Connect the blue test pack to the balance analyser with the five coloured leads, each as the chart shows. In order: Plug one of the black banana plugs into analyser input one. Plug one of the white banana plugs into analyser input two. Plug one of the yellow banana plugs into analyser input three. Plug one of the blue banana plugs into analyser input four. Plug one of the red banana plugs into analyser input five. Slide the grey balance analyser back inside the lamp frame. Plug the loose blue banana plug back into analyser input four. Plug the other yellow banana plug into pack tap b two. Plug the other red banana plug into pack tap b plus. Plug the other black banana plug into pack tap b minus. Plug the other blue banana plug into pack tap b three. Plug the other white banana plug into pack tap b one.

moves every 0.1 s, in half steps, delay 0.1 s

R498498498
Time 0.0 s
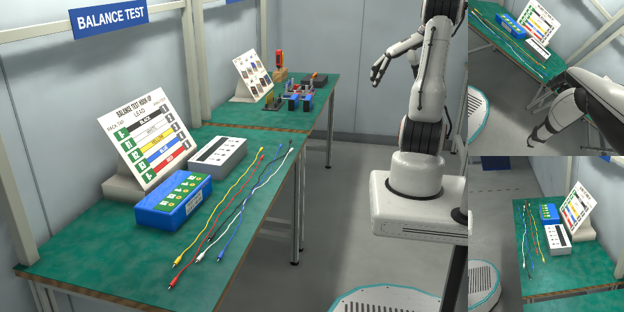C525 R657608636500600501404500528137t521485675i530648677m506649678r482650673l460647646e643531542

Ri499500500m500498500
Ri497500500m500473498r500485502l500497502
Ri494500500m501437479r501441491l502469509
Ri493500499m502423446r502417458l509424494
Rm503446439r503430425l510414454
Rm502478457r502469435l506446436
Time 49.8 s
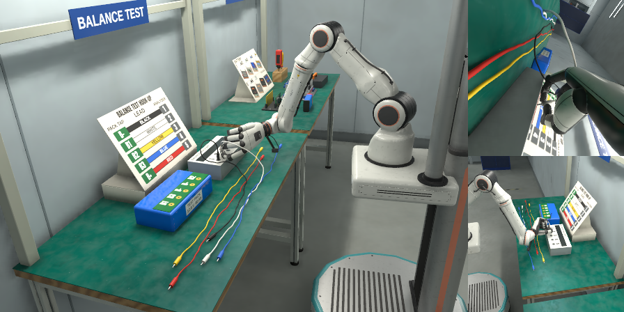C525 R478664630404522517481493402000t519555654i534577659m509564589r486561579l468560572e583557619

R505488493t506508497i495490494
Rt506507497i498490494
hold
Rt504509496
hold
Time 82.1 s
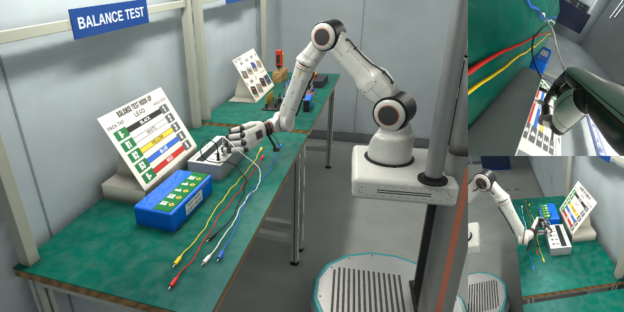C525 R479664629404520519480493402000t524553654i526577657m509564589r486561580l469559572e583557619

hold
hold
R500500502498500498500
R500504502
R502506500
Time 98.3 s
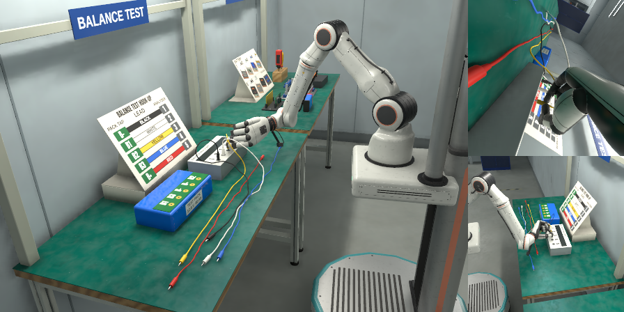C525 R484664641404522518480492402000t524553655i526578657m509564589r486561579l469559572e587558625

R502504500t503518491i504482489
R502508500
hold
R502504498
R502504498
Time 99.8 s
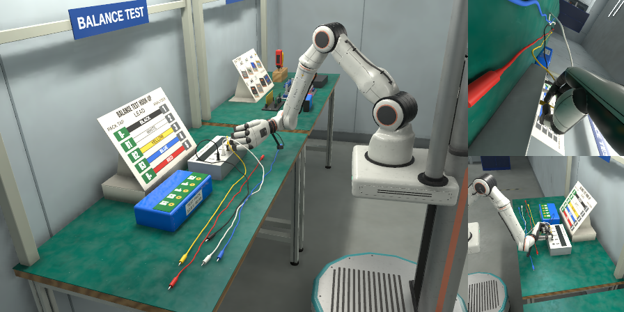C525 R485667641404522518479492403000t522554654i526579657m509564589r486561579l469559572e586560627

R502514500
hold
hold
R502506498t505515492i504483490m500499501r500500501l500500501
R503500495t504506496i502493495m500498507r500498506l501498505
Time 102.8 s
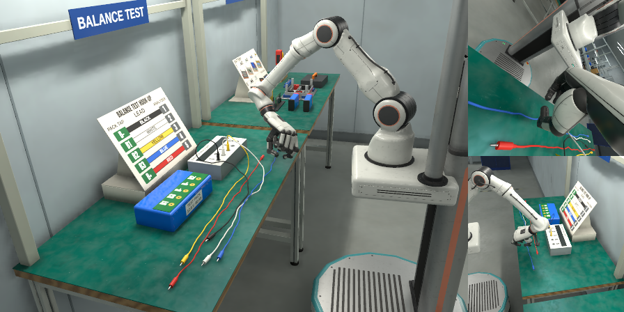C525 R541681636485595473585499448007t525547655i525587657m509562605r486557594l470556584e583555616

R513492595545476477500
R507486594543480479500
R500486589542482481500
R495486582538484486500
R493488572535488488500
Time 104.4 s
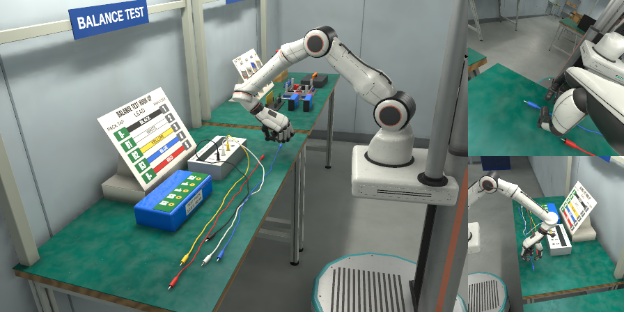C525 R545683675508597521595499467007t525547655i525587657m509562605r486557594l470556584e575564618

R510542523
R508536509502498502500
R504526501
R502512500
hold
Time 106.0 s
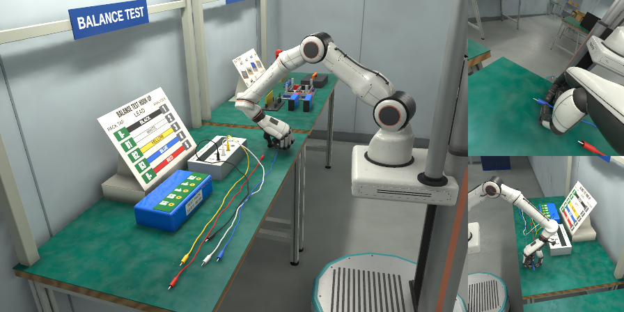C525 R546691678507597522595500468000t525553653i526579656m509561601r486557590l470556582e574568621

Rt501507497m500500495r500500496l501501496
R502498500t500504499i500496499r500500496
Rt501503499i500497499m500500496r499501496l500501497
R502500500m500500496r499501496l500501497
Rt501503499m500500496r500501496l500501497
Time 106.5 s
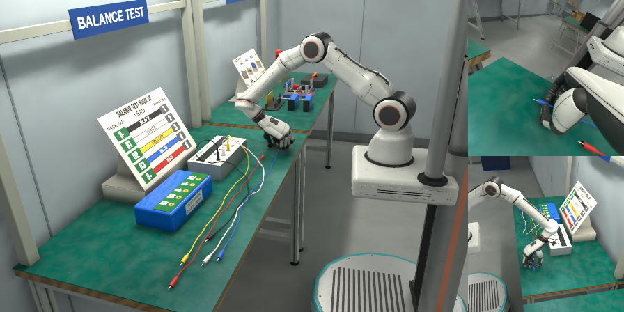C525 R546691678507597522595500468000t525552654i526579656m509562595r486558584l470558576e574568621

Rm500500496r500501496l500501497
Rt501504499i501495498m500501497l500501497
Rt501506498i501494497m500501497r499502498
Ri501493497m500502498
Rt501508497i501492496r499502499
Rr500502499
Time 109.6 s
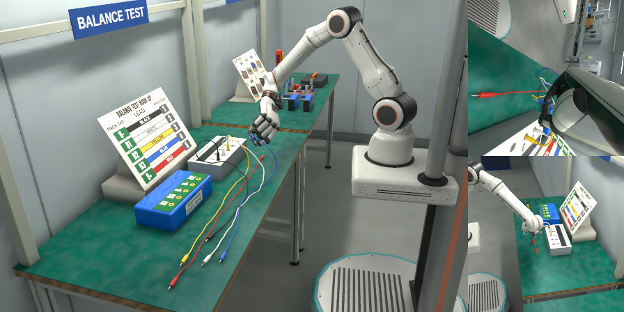C525 R507657631424562480535512407000t524553654i526578656m509564589r486561579l469559572e598545615

R450432528484538539500
R455436538488538536500
R463448545489536532500
R469462548490534528500
R475480549492532524500
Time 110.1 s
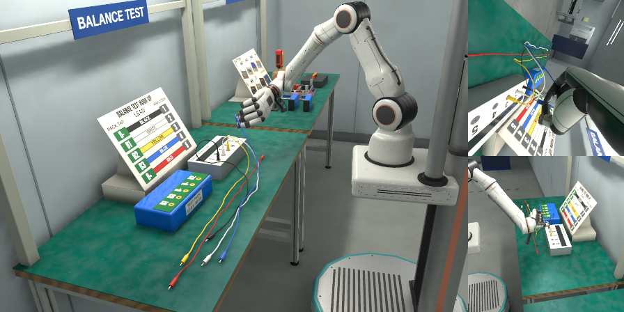C525 R494640642406534504498505400000t524553654i526578656m509564589r486561579l469559572e602543614

R479498546495528519500
R483522533498518514500
R489536518499510508500
R495526507
hold
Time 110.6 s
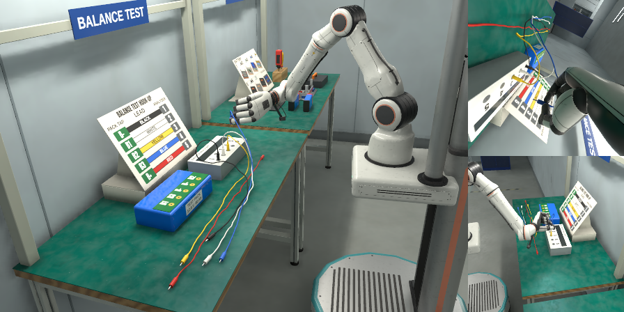C525 R488643652404523519480499402000t524553654i526578656m509564589r486561579l469559572e598547619

hold
Rt501510496i502489495
Rt501506498i501493497m500500499
hold
hold
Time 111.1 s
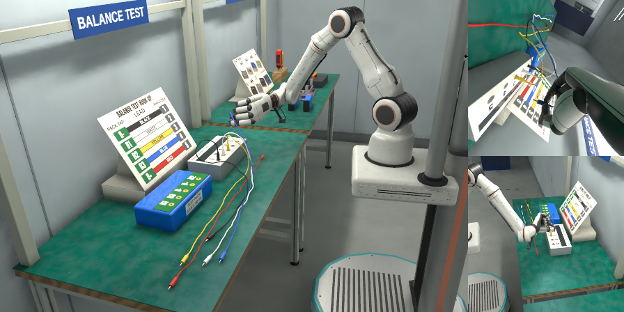C525 R488643652404522519480500402000t524553655i526578657m509564589r486561579l469559572e599547619

R502518500498502502500t501504498i501496498m500500502r500500501l501500501
R504540501494502503500m500499505r500499503l501499503
R504554501492500503500m500499506r500498504l501498504
R504556501493500505500m500499505r500498504
R504552501l501499502
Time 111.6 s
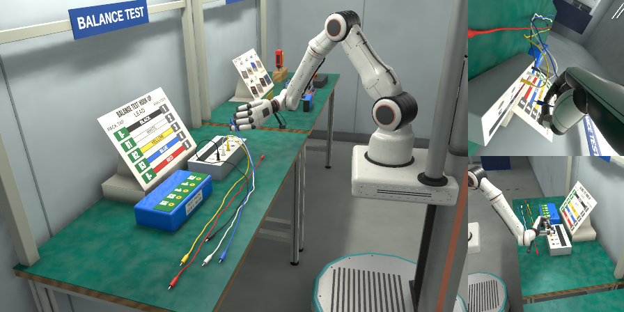C525 R489652652404521519480495402000t524552655i526578657m509563593r486559583l469558576e594554626

R504542501498500502500m500500502
R504530499r500500501l501500501
R504524497m500500502r500500501l500500501
R502516498r500500501
R502510498l500500501
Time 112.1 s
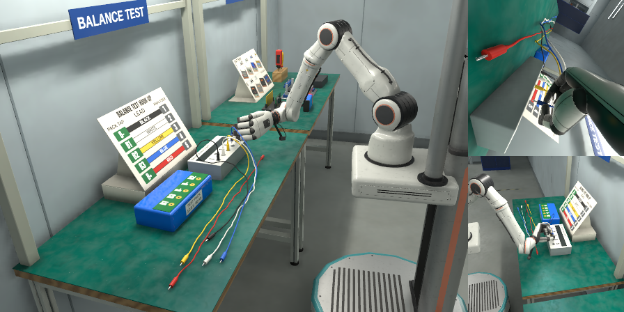C525 R489662653404520518480493402000t524552655i526578657m509562597r486559586l469557577e591560630

R502508498
R502508500
R502508500
R502510498t502505498i501495497
R502508498i501494497
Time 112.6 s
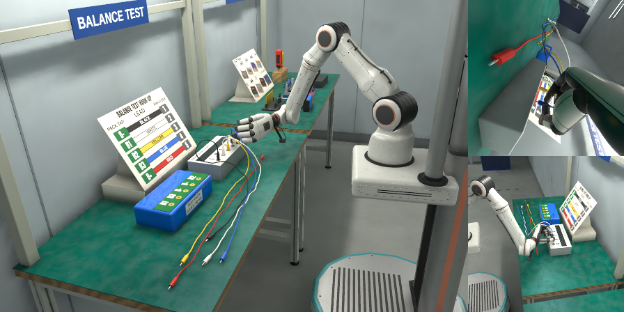C525 R489664653404520519480493402000t523553654i526578657m509562597r486559586l469557578e590561631

Rt502506498
Rt502507497i501493496m500500499
Rl501500499
R502500498t502508497i501492496r500500499
R502494498i502491496m500500499
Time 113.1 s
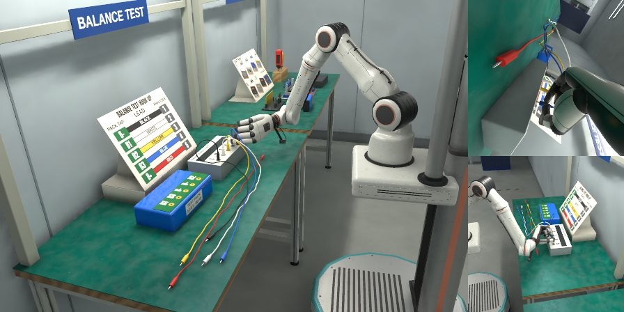C525 R489665653404520519480494402000t523553654i526578657m509562596r486559586l470557578e590561631

R504486497500498498500t503509496i502491495r499500499
R502482498t502510496i502490495m500500498r499501498l500501499
R502484500t501509496i501491495m500501497r500501497l500501498
Rt501507497i501493496m500500496r500501496l500501497
Rm500501496l500501497
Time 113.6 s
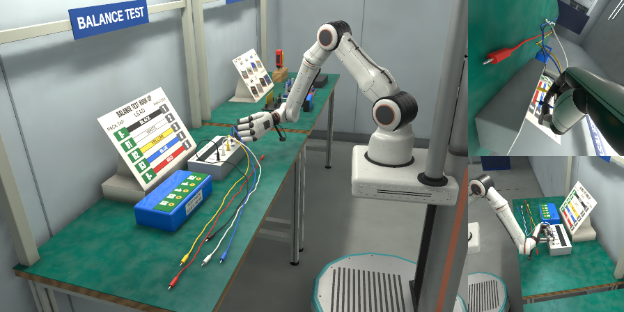C525 R489662653404521518480494402000t524553655i526578657m509563593r486560583l469558576e591559630

Rr500501497
Rm500501498l500501498
hold
hold
R504500497500500502500
R505504495
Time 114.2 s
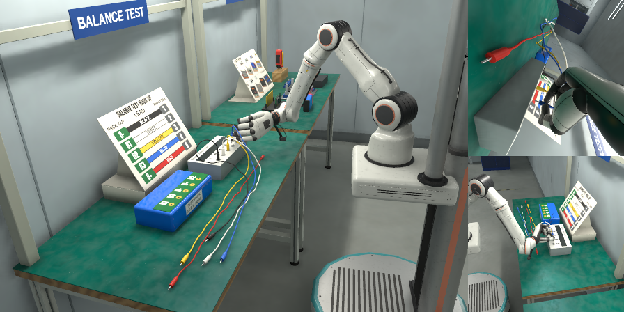C525 R489662653404521518480494402000t524553655i526578657m510564589r486560580l468559572e591559630

R505504495500500502500
R502504498
R502506500
R502506500
R502506498
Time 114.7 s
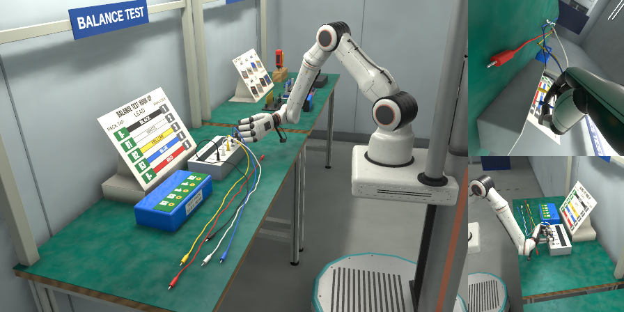C525 R490664652404520518481493402000t524553655i526578657m510564589r486560580l468559572e591561631

R502506498
hold
Rt502508497i502492496r499501499
Rt502510496i502490495
Rt502511495i502489494
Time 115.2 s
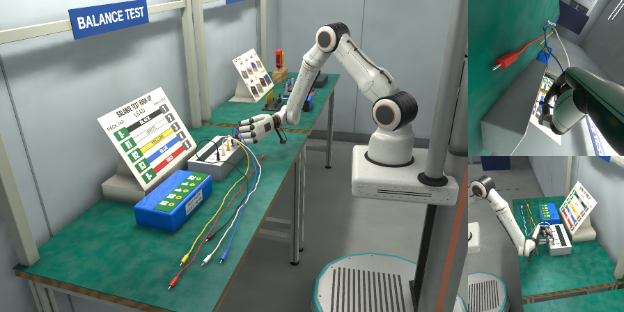C525 R490665652404520518481493402000t524553655i527578657m510564589r486561579l468559572e590561631

Rt502513494i502487493
Rt502514493i502486492
Rt503516492i503484491
R500500500
hold
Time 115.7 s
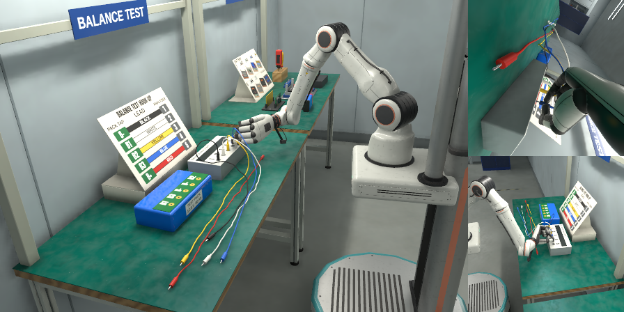C525 R490664652404520518481493402000t524554655i528578658m510564589r485561579l468559572e590561631

R500502502
hold
hold
hold
hold
hold
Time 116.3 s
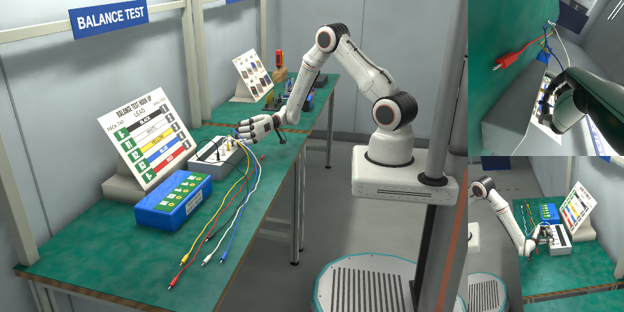C525 R490665652404520518481493402000t524554655i530578658m510564589r485561579l468559572e590562631

R504500501500502500500
R504502501
hold
R502504502
hold
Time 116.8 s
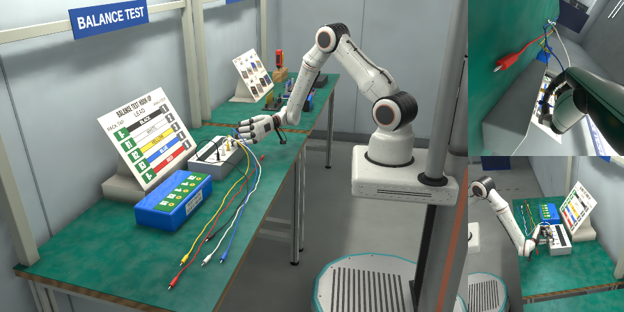C525 R490665652404520518480493402000t524554655i530578658m510564589r485561579l468559572e590562631

hold
hold
R504504501t503517491i500482489
R504508501t503518490
R502510502t503518490i501481488
R500508500
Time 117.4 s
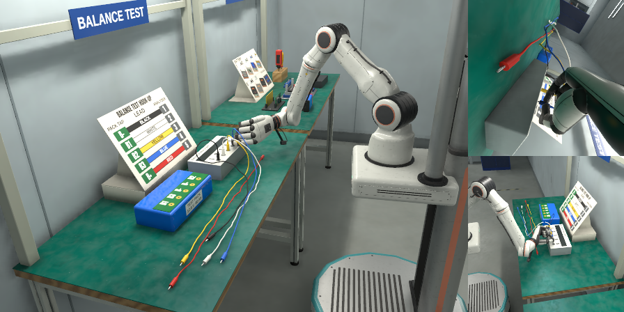C525 R490666653404520519480493402000t523554655i526578658m510564589r485561579l468559572e590562632

R500510500
R502514502
R505516503
R505516503
R502516502
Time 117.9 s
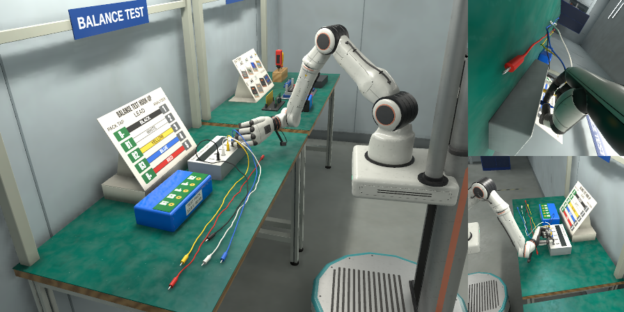C525 R490667653404520518480493402000t522555655i528579658m510564589r485561579l468559572e589564633

R502516500
R502512498
hold
R504512499
R504512501
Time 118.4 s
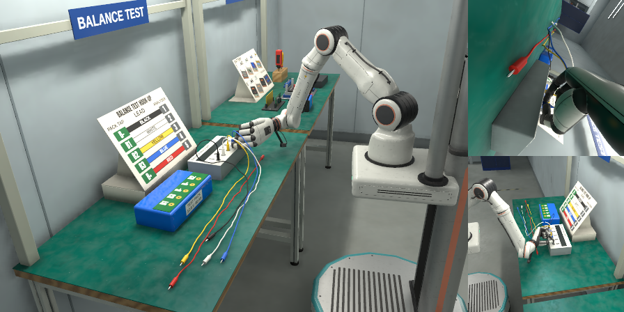C525 R490668653404520519480493402000t522555655i528578658m510564589r485561579l468559572e589564633

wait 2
R504506497t503509496i501490495
R503502495t501500500i500499500
R503498495t500499500i500501500
R502496498t500498500i500502500
Ri500503500
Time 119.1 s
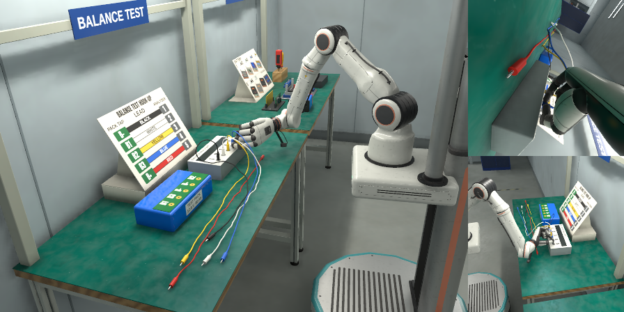C525 R490668652404520519479493402000t522553655i528579658m510564589r485561579l468559572e589563633

R504494497t500497500i500503500
R518488489500496500500t501493499i498508499m500499506r500498505l501498504
R531484477500492498500t502494500i498506499m500499508
R532486458499482496500t502497500i498504499m499500508r500497510l501497508
R525490441499474492500m499500508r500499506l501499505
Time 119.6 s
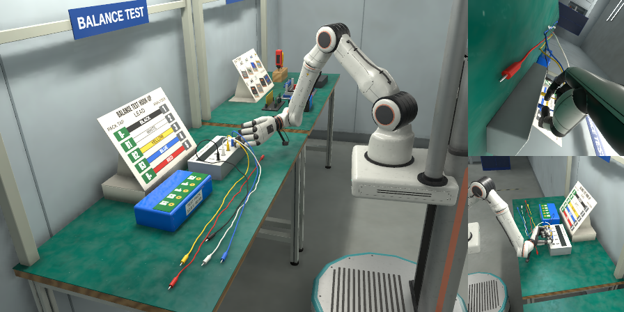C525 R494666648403521514484493402008t523546655i526587657m509563596r486559584l469557576e592560631

R519496430498466490500t501500500m500499507r500500505
R517500420500460488500i499499500r500500503l501500502
R520506422501458484500m500500503r500500503l500500502
R524510421501454480500r500500503l500500502
R530514424502450475500r500499502l500500502
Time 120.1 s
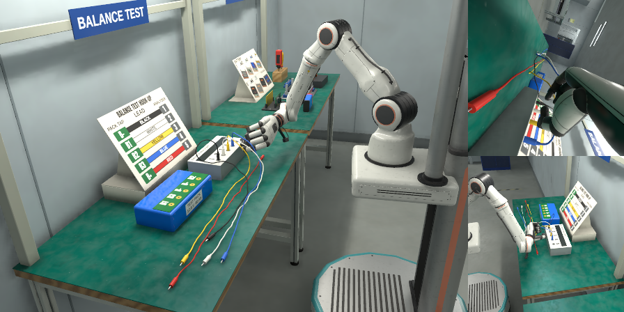C525 R500667628407533483516494401007t524546655i525587657m509562604r486558592l469556582e589558627

R533520430508450472500m500500501r500499502l501500502
R537522441511450470500
R539524455513452468500l501499501
R542524469517454467500
R539524479521456468500
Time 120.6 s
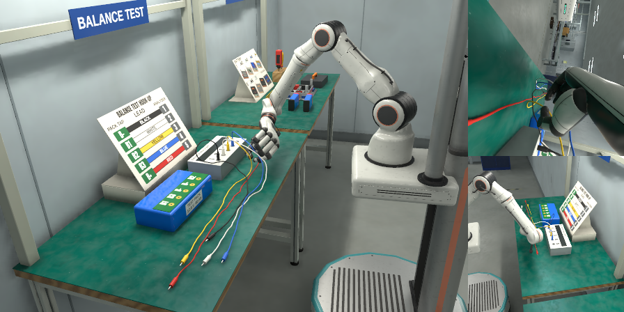C525 R511674611434558452555492417007t524546655i525587657m509562605r486557594l470556584e582559621

R538522494525460468500
R534520509529462467500
R530516522533464466500
R525512528535466468500
R519506540540468471500
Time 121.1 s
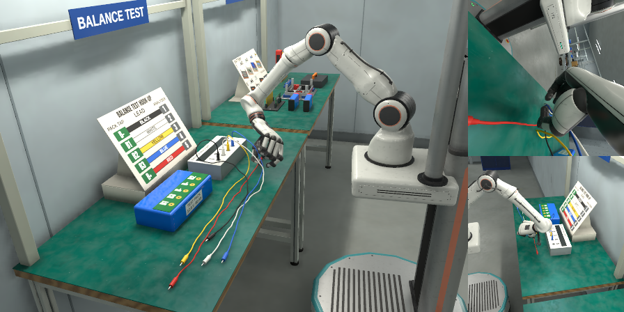C525 R522681612473584454578491438007t524546655i525587657m509562605r486557594l470555584e575561614

R510500549544470473500
R501494555547474476500
R493490556547478478500
R487486557544480483500
R484486553542482487500
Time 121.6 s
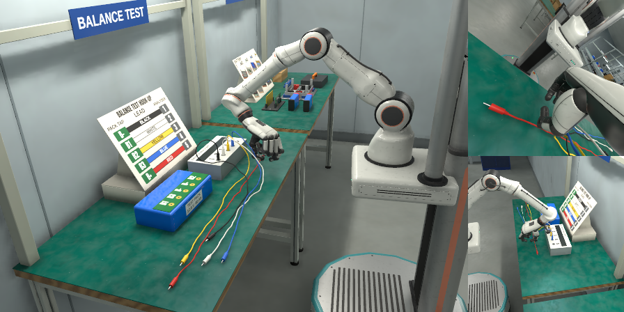C525 R525681628501599487589494456007t524546655i525587657m509562605r486557594l470555584e569563607

R482486552541486489500
R479488546535488492500
R484498539528490496500
R491508532520494499500
R497508519512496500500
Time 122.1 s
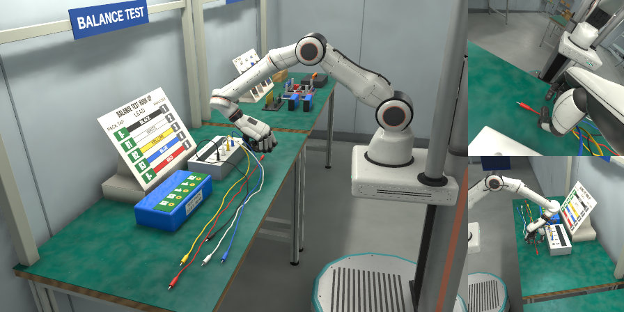C525 R520679642508598518594499465007t524546655i525587657m509562605r486557594l470555584e565567604

hold
hold
hold
hold
R507516515500502500500
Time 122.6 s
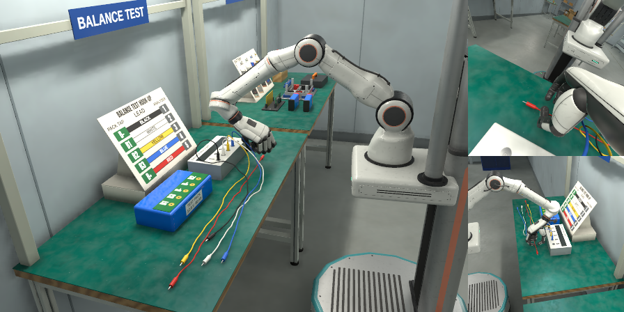C525 R520680644508597521594500466007t524546655i525587657m509562605r486557594l470555584e565567604

R511534531500504500500
R511544531498506500500
R510542523
R506536511
R503526504
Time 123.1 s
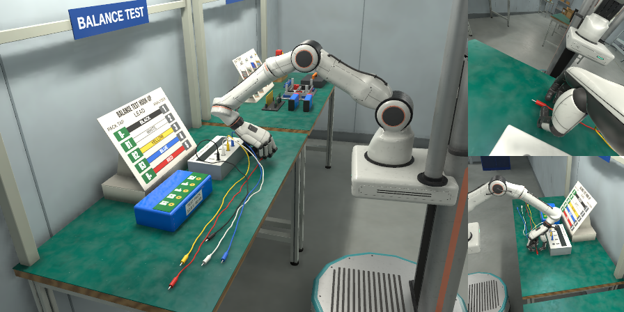C525 R522690650509598520593499463007t524546655i525587657m509562605r486557594l470555584e562574609

R502512500
R502504500500500502500
hold
hold
Rt500504500i501495500
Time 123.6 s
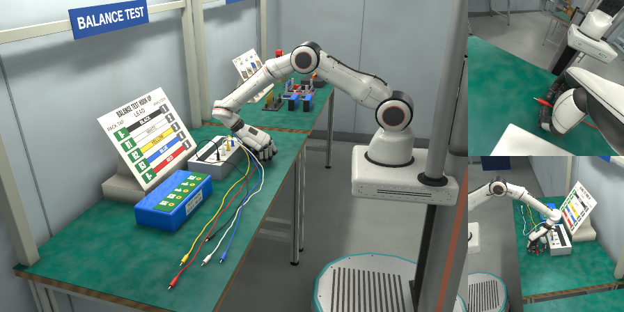C525 R522691650508598521593500462006t524547654i525587656m509562605r486557594l470555584e562574609

R502502500
R504500499
Rt500503501i500496501
Ri500496501
R502500500t500502500i500495500
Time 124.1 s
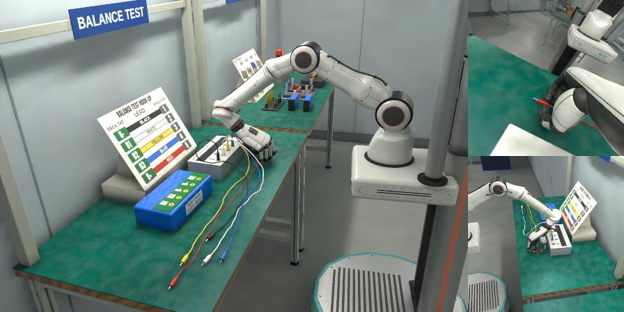C525 R522691650508598521593500462000t525551655i526580657m509562605r486557594l470555584e562573609

Rt500500499i500498498
Rt500504497i501495496m500500497r500501496l500501497
R502500500t501508496i502492495m500499495r500500496l501501496
Rr500500496
Rt501509496i501492496m500500495r500500496l501501496
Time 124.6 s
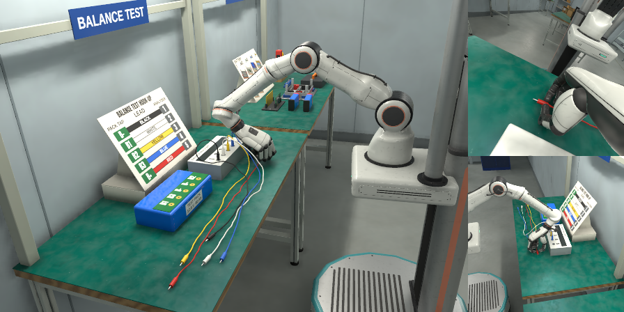C525 R522691650508598520593500462000t525552653i527578655m509561601r486557590l470556581e562574609

Rt501507497i501493497m500500495r500500496
R502500500t500504499i500496499r500501496l501501497
Rt500503499i500497499m500500496r500501496l500501497
Rm500500496r500501496l500501497
R502502500t501504499i501495498m500500496r500501496l500501497
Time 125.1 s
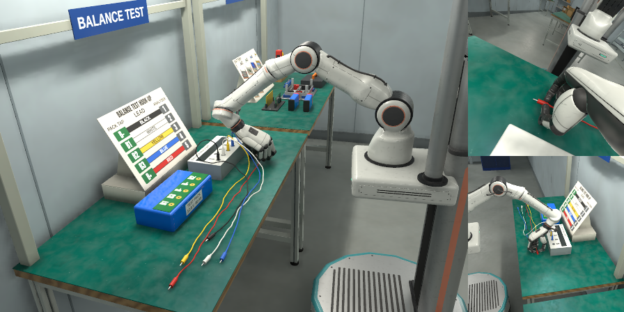C525 R522691650508598521593500462000t524552654i526579656m509561594r486558584l470558575e562574609

Rt501506498m500501496r500501496l500501497
Rt501507498i501493497r500501497
Rt501508497m500502498r499502498
R502500500t501508497i502492496
Rt501509496i502491495r499502499
hold
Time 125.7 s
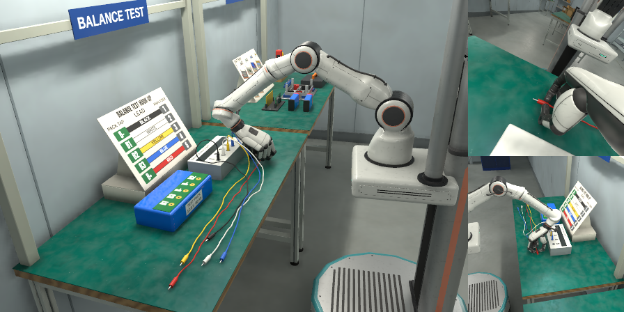C525 R522691650508598521593500462000t525553654i526578656m509563589r486560580l469559573e562574609

hold
R503486495496502501500t502513495i502488494
R506472489490504504500t502513494i502487493
R511470478483510507500t502512495i502488494
R511478468475514510500t501510495i502489495
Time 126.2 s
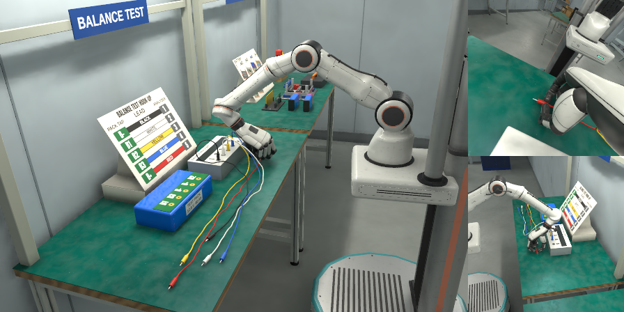C525 R523688648507599516592500460000t525553654i526578656m509564589r485561580l469559572e565570609

R510484462470516515500t501512495i502488494
R507486458468518517500t502513494i503487493
R503484455465522520500
R495482454463524524500t502514493i502486492
R487476456462528528500i501486492
